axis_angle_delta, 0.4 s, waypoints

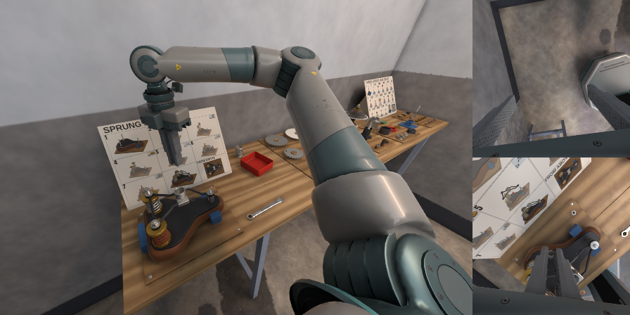R 568 -168 187, 0 0 -100, -88 -47 1, 12. L 384 489 186, 0 -1 -100, -16 -99 1, 128. Base. Head -38 35. Camera 123 -53 488, 65 -51 -57, -62 -79 0

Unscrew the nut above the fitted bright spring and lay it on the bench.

right position: 0.3 -2.3 -11.8; rotation: 0.00 -0.01 -1.00 37.3; gripper: 0.0
left position: 0.0 0.0 0.0
base: 0.0 0.0 0.0
head: 0.1 0.0
